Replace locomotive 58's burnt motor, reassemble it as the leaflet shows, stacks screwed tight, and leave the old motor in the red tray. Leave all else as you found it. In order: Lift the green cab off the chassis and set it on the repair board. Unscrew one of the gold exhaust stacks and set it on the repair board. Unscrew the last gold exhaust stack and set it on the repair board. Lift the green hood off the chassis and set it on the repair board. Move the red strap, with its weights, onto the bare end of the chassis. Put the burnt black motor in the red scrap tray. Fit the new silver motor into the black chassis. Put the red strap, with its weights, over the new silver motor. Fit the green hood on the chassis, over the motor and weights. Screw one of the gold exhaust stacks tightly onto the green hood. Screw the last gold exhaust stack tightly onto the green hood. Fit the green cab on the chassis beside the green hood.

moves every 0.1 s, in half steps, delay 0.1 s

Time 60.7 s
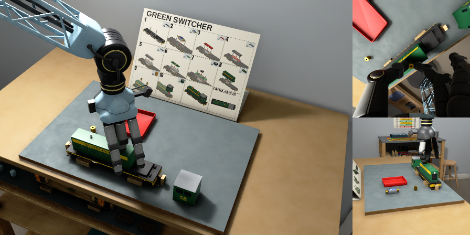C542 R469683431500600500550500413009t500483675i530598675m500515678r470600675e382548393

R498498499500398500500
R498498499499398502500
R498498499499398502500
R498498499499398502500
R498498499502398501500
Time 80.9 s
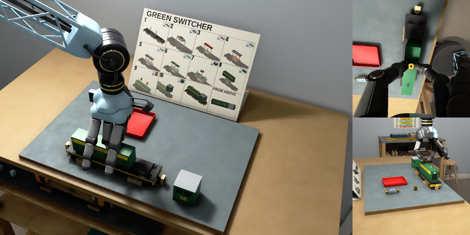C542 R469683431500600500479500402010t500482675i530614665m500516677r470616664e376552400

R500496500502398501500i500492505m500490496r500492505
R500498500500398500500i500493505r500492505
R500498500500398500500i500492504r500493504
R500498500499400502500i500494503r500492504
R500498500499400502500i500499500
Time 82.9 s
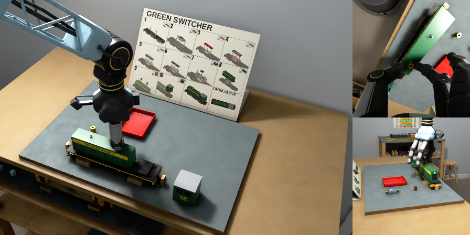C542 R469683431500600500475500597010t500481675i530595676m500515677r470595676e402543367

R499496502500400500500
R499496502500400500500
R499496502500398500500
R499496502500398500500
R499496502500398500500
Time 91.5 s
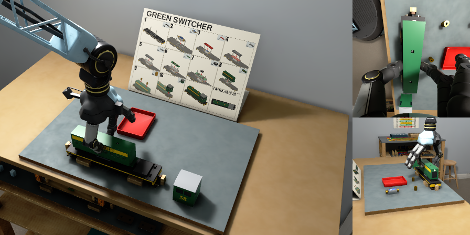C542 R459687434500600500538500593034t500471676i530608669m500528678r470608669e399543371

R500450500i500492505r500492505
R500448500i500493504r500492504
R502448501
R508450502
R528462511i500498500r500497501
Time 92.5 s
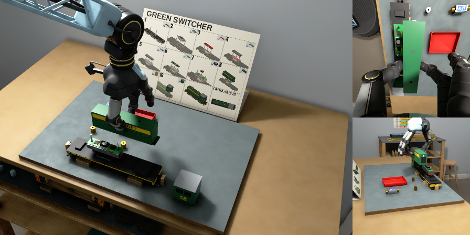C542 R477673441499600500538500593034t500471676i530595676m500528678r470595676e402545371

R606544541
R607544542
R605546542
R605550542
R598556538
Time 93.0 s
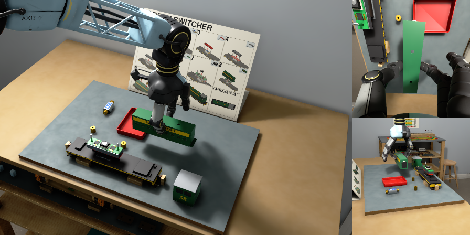C542 R503684452499600499538501593034t500471676i530594676m500528678r470595676e422566382

R586560534
R556556522
R529546514
R509530505
R502518501
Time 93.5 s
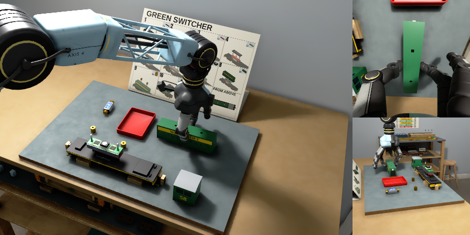C542 R519697458499600500537501593034t500471676i530594676m500528678r470595676e434589390

R500510500
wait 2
Rt500506499m500491498
R500504500t500501500m500500501
Rt500499500m500501500
R500502500
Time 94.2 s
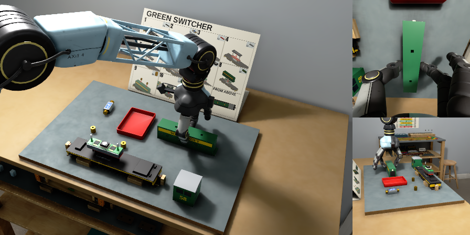C542 R519698458500600500537500593036t500470676i530594676m500529678r470595676e435590390

R499488502t500499500m500500499
R497470501t500499500m500501500
R496450500t500495500i500502499m500505500r500502499
R487442495500504500500t500490499i500515492m500509500r500515492
R460442485500518500500t500488500i500517491m500512500r500520489e468434480
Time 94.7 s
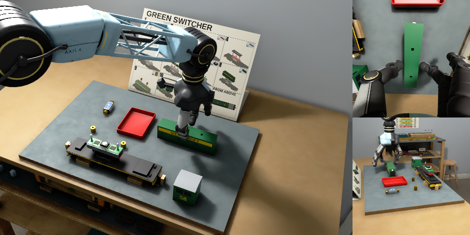C542 R518692458500600500538500593043t500466676i530595676m500532678r470596676e434587389

R429450472500538500500t500488500i500521488m500511500r500522486
R406460464500562500500t500488500i500518488m500511500r500516489
R396470460499582502500t500488500i500513490m500511500r500511491
R393476458499592502500t500488500i500508494m500512500
R394478457499594502500t500488500i500503497m500512500
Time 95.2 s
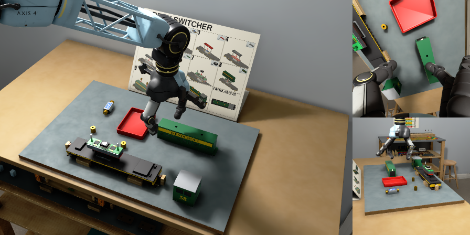C542 R499682450501600501577499564076t500450676i530622660m500549678r470622659e419566385

R393478458499594502500t500487500i500504497m500512500r500502498
R393480458498594503500t500487500i500502498m500512500
R393482458499592502500t500487500m500512500
R392488456499588502500t500487500m500512500
R402502462499572502500t500489500i500503497m500510500
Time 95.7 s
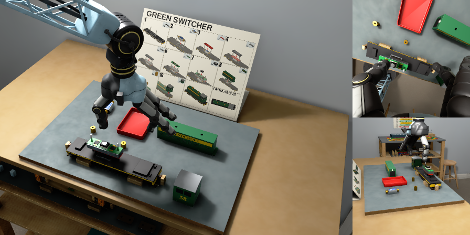C542 R472677439501600501599499486111t500432676i530622659m500567678r470624657e395547382

R432520474498538503500
R464526487497510501500
R487516495497500501500
hold
hold
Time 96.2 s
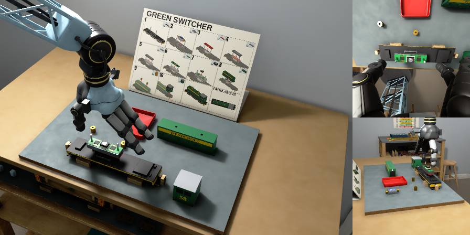C542 R459680434500600500592500462127t500424676i530622659m500575678r470624657e384542381

hold
R500512500t500502500i500502498
R500524500500498500500t500506500m500496500
R502536501t500509500m500493500
R502542501t500510500m500490500
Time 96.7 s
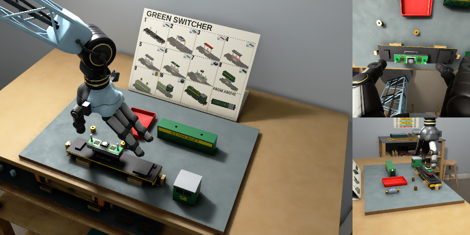C542 R459683434500600500593500463123t500427676i530622660m500573678r470624657e385543382

R500544500t500508500m500489500
R498546499t500506500m500489500
R500538500t500505500m500489500
R500530500t500505500m500496500
R500516500m500501500
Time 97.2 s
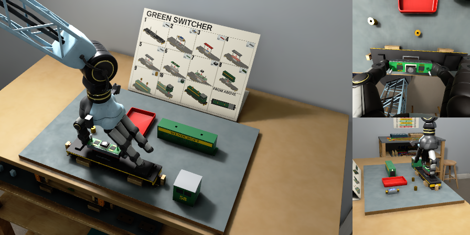C542 R460694435500600500593500463100t500436676i530621660m500559678r470624657e389547386

Rt500499500i500502498m500494500r500498502
Rt500504501i500499501m500485500r500494505
Rt500508501i500495504m500479499r500493506
Ri500492506m500482499r500492506
Rt500514500i500491507m500480498r500492506
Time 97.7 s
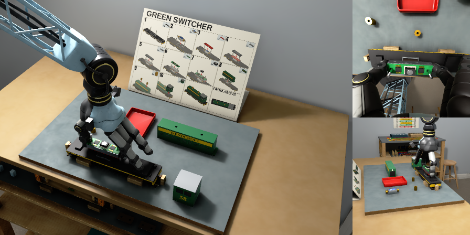C542 R460695434500600500593500463097t500436677i530618663m500556678r470619661e390548387

Ri500492506m500480498r500492506
R498498499i500492505r500492505
R500484500i500496502m500479498r500492505
R500468500i500499501r500492505
R499454502i500496502r500492505
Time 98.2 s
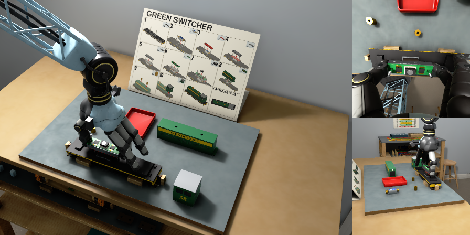C542 R460694434500600500593500463096t500436676i530607671m500556678r470607669e390547387

R500450500i500494503r500492505
R500446500i500496502r500492504e489480475
R502444501i500496502
R509442496i500495502
R520446493500494500500r500497501
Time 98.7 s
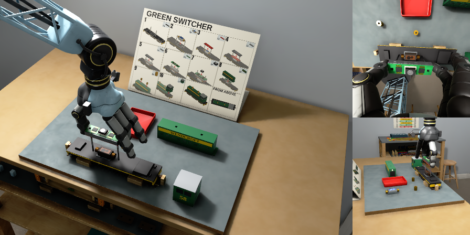C542 R460681434500600500593500463096t500436676i530602673m500556678r470597676e386542381

R534466485499466502500
R546488480499434502500i500496501
R550510480500416500500
R547520481500414500500
R544524483500412500500
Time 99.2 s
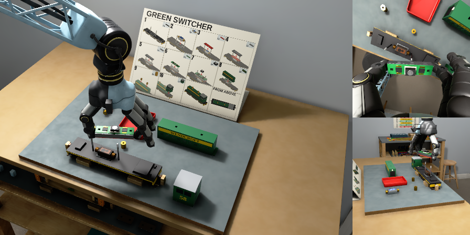C542 R469677430500600500600500508096t500436676i530594676m500556678r470594676e391542376

R544526483500412500500
R545526481500410500500
R543530480500408500500
R542534482500406500500
R538540485501424498500
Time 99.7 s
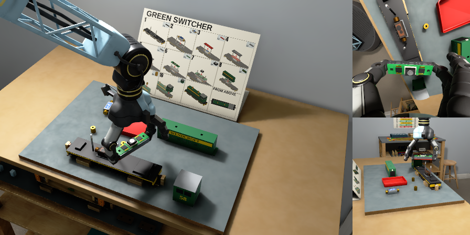C542 R481685426500600499564501577096t500436676i530594676m500556678r470594676e405546371

R535548487501452498500
R524550490500480500500
R513542493500494500500
R504528497
R498518499
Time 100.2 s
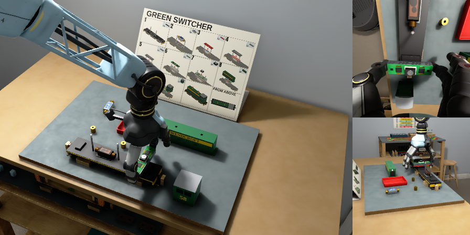C542 R487696423500600500537501593096t500436676i530594676m500556678r470594676e416553370

R497512501
hold
hold
hold
hold
R500502500t500510500m500485499
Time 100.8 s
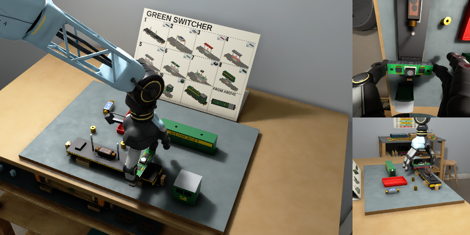C542 R487698423500600500537500593096t500436676i530594676m500556678r470594676e416554371

Rt500503500m500495500
Rt500499500m500501500
hold
Rt500499500m500501500
R500498500
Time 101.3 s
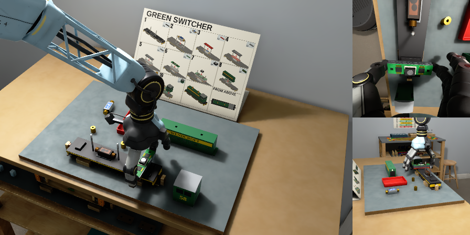C542 R487699423500600500537500593100t500434676i530594676m500557678r470594676e417555371

R498486499t500496501i500504498m500504500r500504498
R498472499t500490501i500512494m500508500r500513494
R500452500t500488500i500516491m500512500r500520489
R500440500t500492500i500520488r500520488
R489438503t500496499r500515489
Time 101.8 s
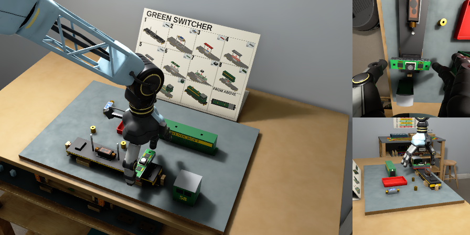C542 R487690423500600500537500593121t500424677i530609668m500568678r470612667e413551369

R472450509t500499499i500514490r500511491
R443472523t500501499i500510493r500508493
R417490534
R400504540t500502500
R401508539t500502500e460482510
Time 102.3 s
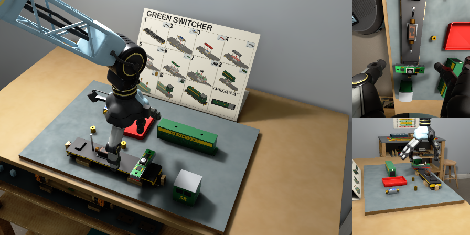C542 R474684428500600500538500593123t500424676i530625657m500570678r470623658e405545368

R421510531t500503500
R443508523t500504500
R471504511t500503500
R489500503
hold
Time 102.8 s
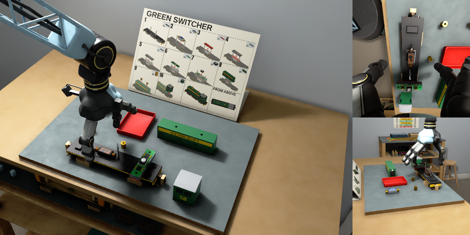C542 R459686434501600500538500593119t500427676i530624657m500570678r470624657e398542371

R500500500
hold
hold
R500502500m500499500
R500504500t500504500m500496500
R500506500t500508500m500492500
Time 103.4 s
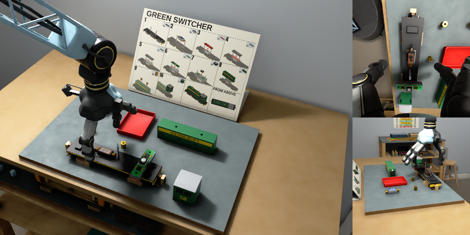C542 R459686434500600500538500593119t500428676i530624657m500570678r470624657e398542370

R501508498t500511500m500490500
R501510498t500510500m500489500
R500512500t500507500m500489500
R500514500t500505500m500489500
R498514499t500506500m500488500
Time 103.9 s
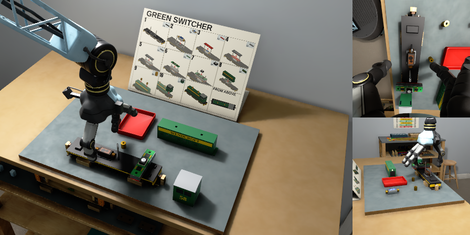C542 R459688434500600500538500593095t500438676i530624657m500557678r470624657e399543371

R498514499t500507500m500488500
R500514500t500508500m500488500
R500516500t500509500m500488500
R500516500t500509500m500488500
R498516499t500510500m500489500
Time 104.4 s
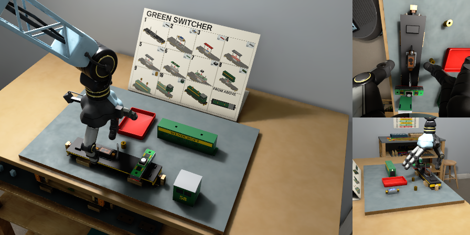C542 R459692434500600500538500593070t500447676i530624657m500540678r470624657e400545373

R498514499t500511500m500494500
R500514500t500512500m500496500
R500512500t500512500m500498500
R500512500t500504500
R500510500t500503499i500499501m500493498r500499501
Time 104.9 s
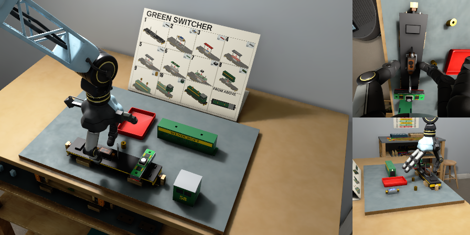C542 R459696434500600500538500593043t500463676i530624657m500529678r470624657e402546374

R500508500t500502500i500500499m500499500r500501500
R500506500t500505500
Ri500501499
Rt500502500m500498500
Rt500502500i500503497m500501500
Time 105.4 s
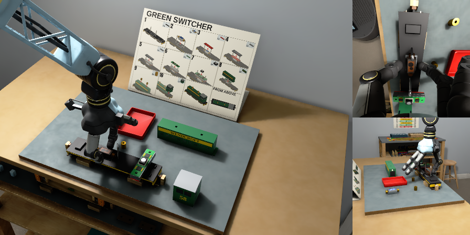C542 R459698434500600500538500593037t500467676i530621661m500527678r470625657e403547375

Ri500504496
hold
Rt500503500i500504496m500496500
R498500499500498500500t500505500m500495500
Rt500505500m500495500
Rt500505500i500504496m500495500
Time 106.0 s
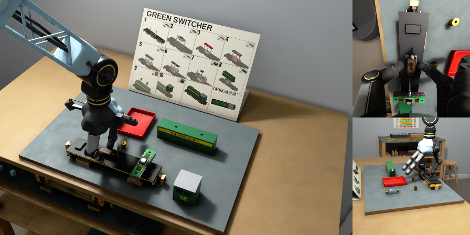C542 R459698434500600500537500593032t500470676i530621661m500525678r470625657e402547375

Rt500505500m500495500
Rt500505500m500495500
Rt500505500m500495500
Rt500501500m500497499
Rt500503498i500503497m500493497r500497503
Rt500506497i500499501m500488495r500493506
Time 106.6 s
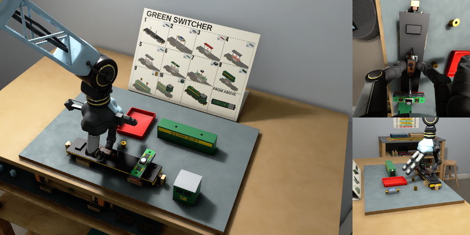C542 R459697434500600500537500593021t500476676i530620661m500520679r470625657e402547375

Rt500507497i500495504m500488495r500493506
R500498500t500508498i500493505r500492506
R500486500i500493505m500489496r500492506
R500466500500502500500i500493505r500492506
R502438501i500492505r500492505
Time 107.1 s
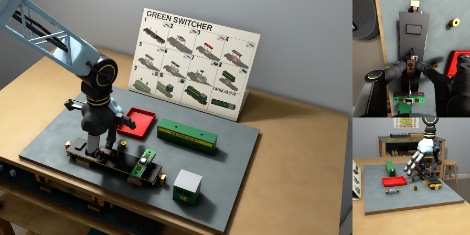C542 R459697434500600500537500593019t500476676i530612667m500519678r470615665e402547375

R503410504r500492505
R508404514r500492505
R514424533i500495503r500492505
R525466558499498502500
R537508585499496502500
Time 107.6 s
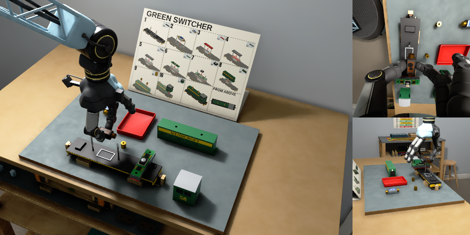C542 R460678437500600500538500593019t500477676i530604672m500519678r470604673e396541369

R544538598500496500500
R546556603500494500500
R545560600501494498500
R544562598503494499500
R538554583
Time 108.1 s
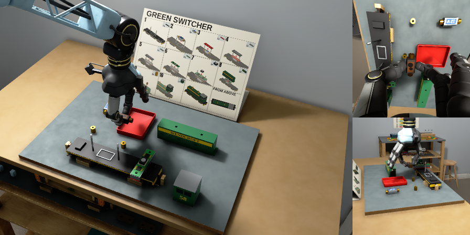C542 R471686460499600499533501594019t500477676i530601674m500519678r470600675e407557386

R529542562503496499500
R518526542
R510514524
R505506512
R504500505501500498500
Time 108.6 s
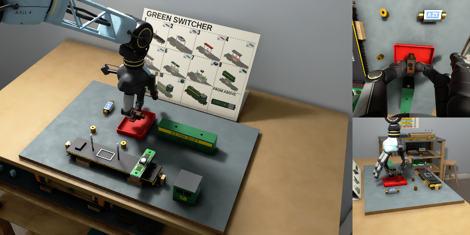C542 R477695475499600499531501595019t500477676i530601674m500519678r470600675e414571396

R502500501501500498500
R500500500
hold
hold
hold
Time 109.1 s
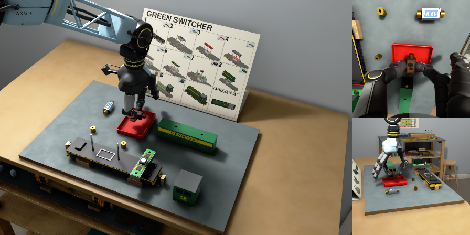C542 R477696476500600500531500595019t500477676i530601674m500519678r470600675e414572397

R499516502
R500534504
R500542504
R501534503
R498522499
R499516497
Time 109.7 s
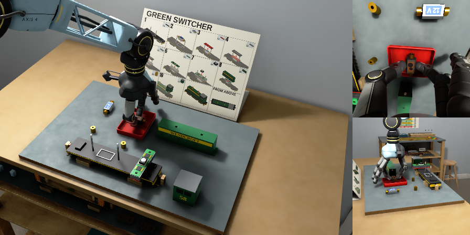C542 R478703477500600500531500595019t500477676i530601674m500519678r470600675e415575399

R500508500
hold
R500500500
hold
hold
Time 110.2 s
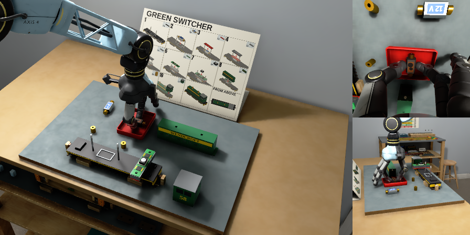C542 R478705476500600500531500595019t500477676i530601674m500519678r470600675e415576399

Rt500504499m500495499
Rt500501500m500499500
Rt500499500m500501500
R500496500t500499500
R500484500t500498500m500500499
R499470502m500501500
